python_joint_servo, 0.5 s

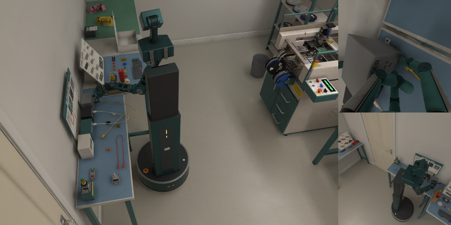R joints -52 15 71 -116 27 -68, 358 482 902, 12 56 -82, -20 -80 -57, 32, tips 0 29 106, 18 11 152, -19 11 152. Torso joints 793. Base. Camera -1414 346 2606, 63 -19 -75, -30 -95 -1
arm.servo_j([-0.902, 0.258, 1.239, -2.025, 0.472, -1.184])
arm.gripper.move(0.032)
arm.move_thumb(0.000, 0.029, 0.106)
arm.move_index(0.018, 0.011, 0.152)
arm.move_middle(-0.019, 0.011, 0.152)
torso.move(0.793)
base.move(0.000, 0.000, 0.000)

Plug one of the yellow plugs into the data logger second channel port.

arm.servo_j([-0.880, 0.175, 1.372, -2.033, 0.483, -1.175])
arm.move_thumb(0.000, 0.030, 0.106)
